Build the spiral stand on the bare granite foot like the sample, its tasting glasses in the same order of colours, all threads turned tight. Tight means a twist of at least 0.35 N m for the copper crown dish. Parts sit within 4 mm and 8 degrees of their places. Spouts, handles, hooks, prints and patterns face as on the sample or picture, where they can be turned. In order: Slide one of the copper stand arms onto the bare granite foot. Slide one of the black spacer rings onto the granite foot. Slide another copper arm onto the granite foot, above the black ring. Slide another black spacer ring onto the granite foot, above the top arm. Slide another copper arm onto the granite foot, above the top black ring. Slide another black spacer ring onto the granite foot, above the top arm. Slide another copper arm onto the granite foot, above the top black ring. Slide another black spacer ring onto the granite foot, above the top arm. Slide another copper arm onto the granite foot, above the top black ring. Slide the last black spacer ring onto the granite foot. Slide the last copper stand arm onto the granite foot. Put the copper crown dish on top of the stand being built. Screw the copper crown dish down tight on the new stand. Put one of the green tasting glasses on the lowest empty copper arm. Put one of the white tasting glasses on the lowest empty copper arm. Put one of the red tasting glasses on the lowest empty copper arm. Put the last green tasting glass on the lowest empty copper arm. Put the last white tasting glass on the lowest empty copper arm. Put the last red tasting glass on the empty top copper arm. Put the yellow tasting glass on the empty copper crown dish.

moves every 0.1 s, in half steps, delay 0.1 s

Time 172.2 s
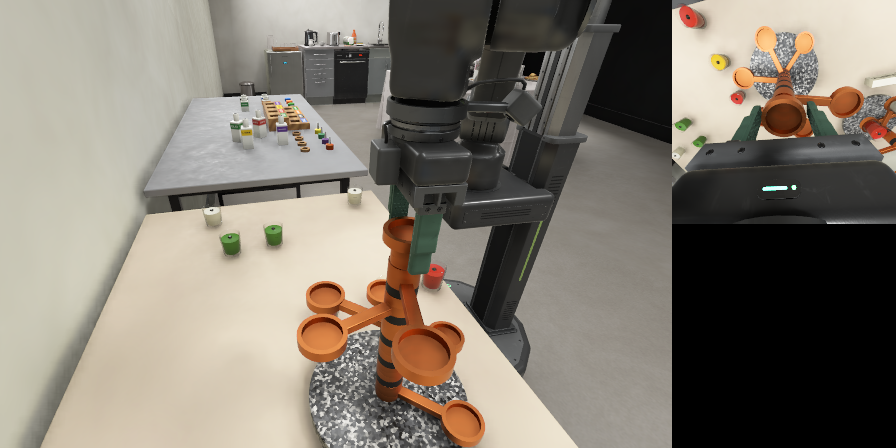C531 R520556326500600500515500401065e569488405

hold
hold
hold
R502466501
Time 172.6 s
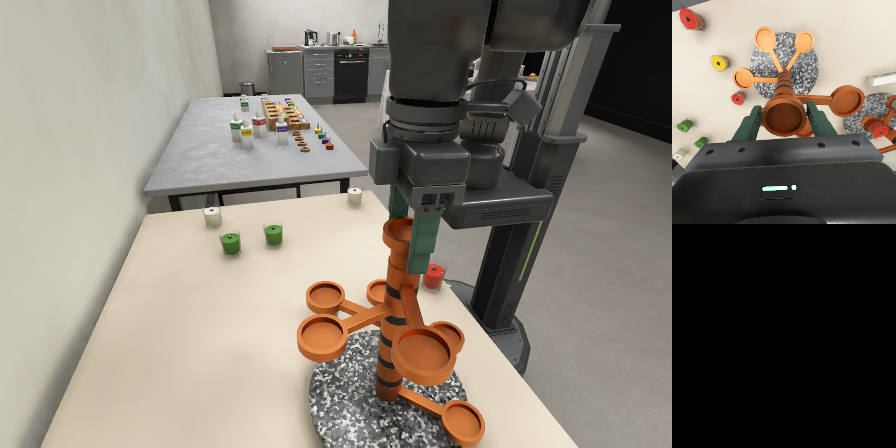C531 R519556326500600500513500401064e569488405

R497434505
R481426522
R460440540500502500500
R439478553
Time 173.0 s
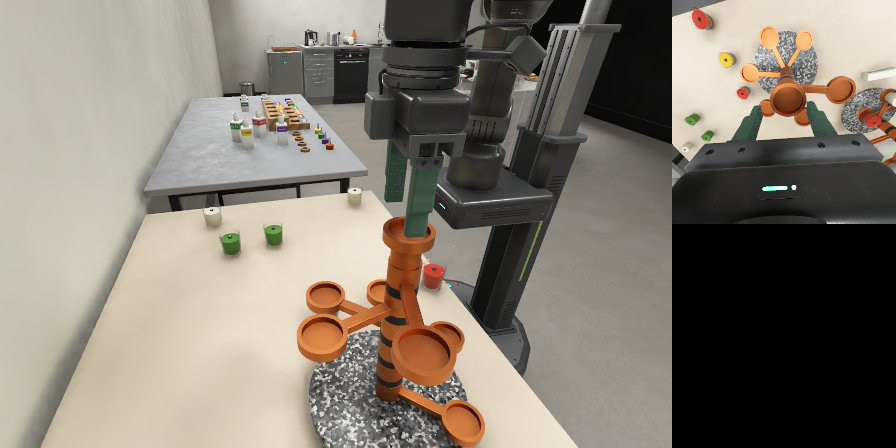C531 R517545329500600500513500401064e568487406

R429518564500502500503
R428544568
R431550567
R436552567500502500500
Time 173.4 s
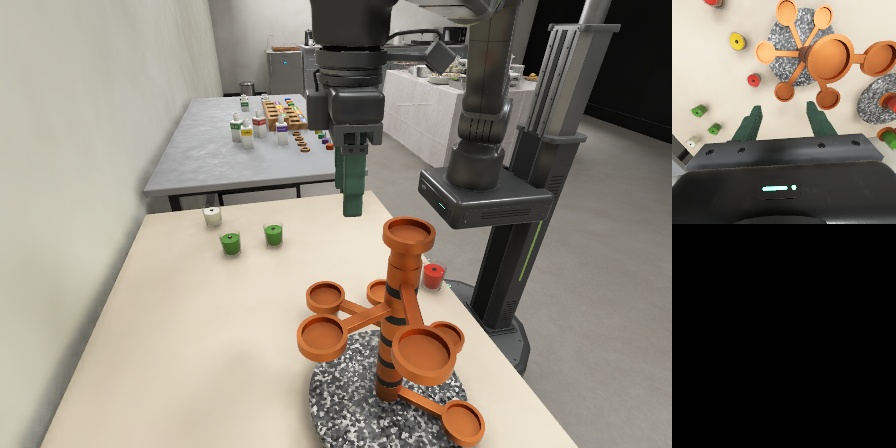C531 R501549342500600500512500401064e562484412

R439552569
R443552574
R446552578
R450552580500502500500
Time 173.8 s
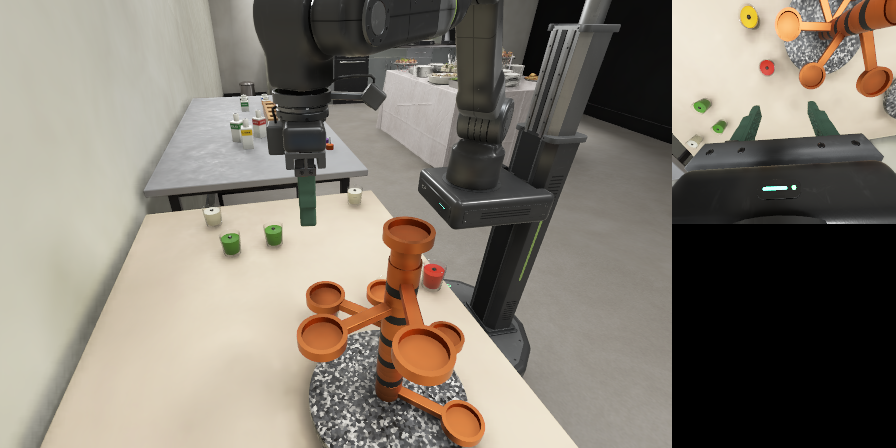C531 R488561357500600500511500401067e555482418

R452552579
R456552581
R458552584
R462552586
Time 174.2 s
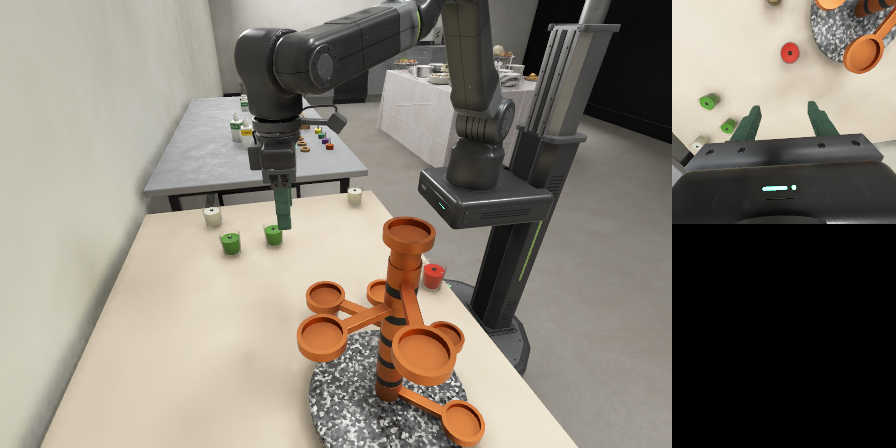C531 R478573374501600500510500401067e548481424

R465552585499502502500
R468552587
R470552588500502500500
R472552589
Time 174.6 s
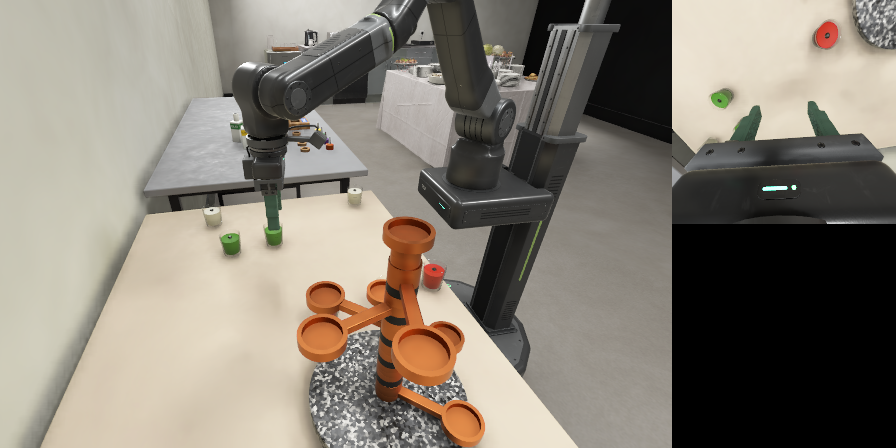C531 R470584392500600500509500400067e542481431

R473552590502502501500
R477552592
R479552593
R480552594
